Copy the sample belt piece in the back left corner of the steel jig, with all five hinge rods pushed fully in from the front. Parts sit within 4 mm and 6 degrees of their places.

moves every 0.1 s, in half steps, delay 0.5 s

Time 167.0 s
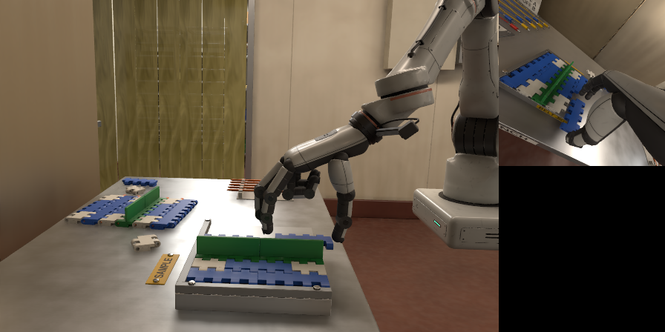C511 R520563450487599500401487505104t521503677i534629678m509629678r486557591l469556581e620452521

R505498504
R517498506
R534498519501500498500
R552494538500500494500
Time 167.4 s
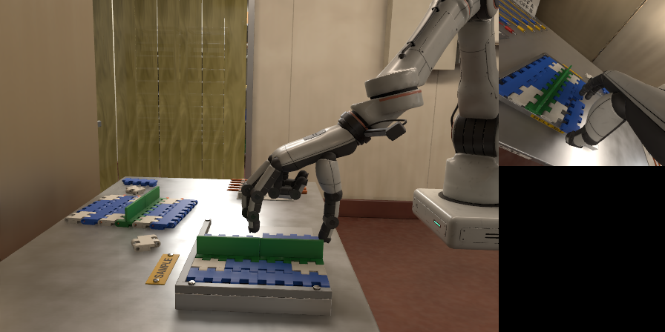C511 R514563449486599500401486505105t521503677i534629678m509629678r486557594l470556584e618454519

R560494551499500491500
R563498555500500489500
R553506542501500485500
R532512518499500478500
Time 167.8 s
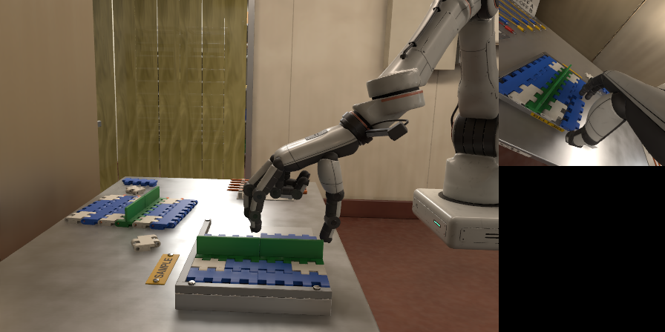C511 R516563450486599500401486505104t522504677i534629678m509629678r486557594l470556584e618453520

R512512496499500478500
R500504481501500485500
R494496476
R493496478499500496500
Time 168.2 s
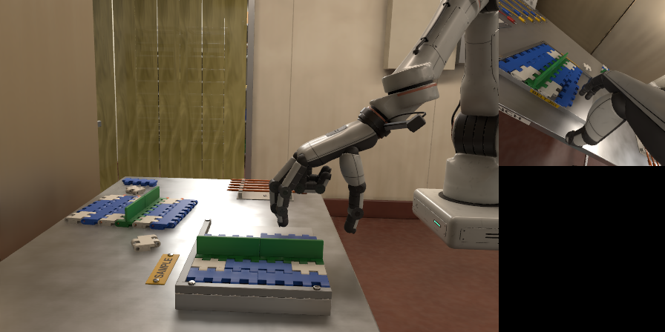C511 R530563461492600500400492505104t522504677i534629678m509629678r486557594l470556584e626448529

R496496482
R496498488
R499498497
R500498511
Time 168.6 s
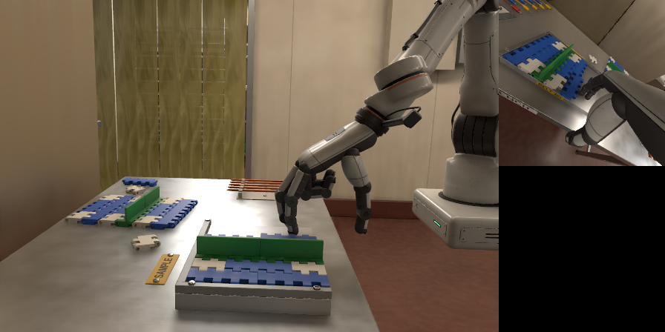C511 R532565459503600500400503505104t522504677i534629678m509629678r486557594l470556584e625448529

R502498513
R503498510
R501498504501500498500
hold
